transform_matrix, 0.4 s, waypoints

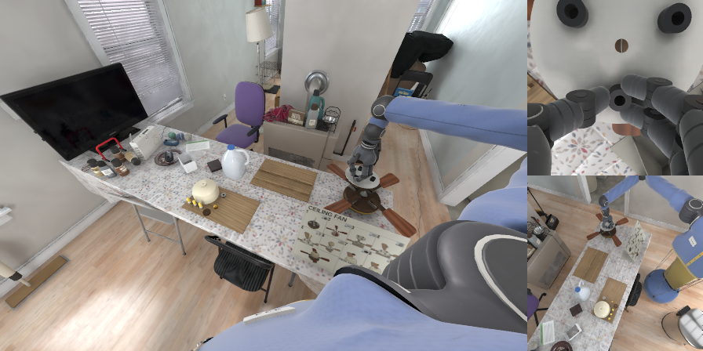R 542 -738 1023, -5 -4 -100, -100 0 5, 8, tips 0 -15 175, 15 15 177, -15 16 177. Base. Head -23 46. Camera 129 -43 1698, 64 -27 -72, -39 -92 -1
matrix: 0.003 -0.999 -0.053 0.542 -0.999 0.000 -0.041 -0.738 0.041 0.053 -0.998 1.023; gripper: 0.008; thumb: 0.000 -0.015 0.175; index: 0.015 0.015 0.177; middle: -0.015 0.016 0.177
base: 0.000 0.000 0.000
head: -0.399 0.799

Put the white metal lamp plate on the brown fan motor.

matrix: -0.116 -0.991 -0.059 0.523 -0.991 0.120 -0.058 -0.809 0.065 0.051 -0.997 1.014; gripper: 0.000; thumb: 0.000 0.013 0.159; index: 0.015 -0.009 0.166; middle: -0.015 -0.008 0.166
head: -0.397 0.799
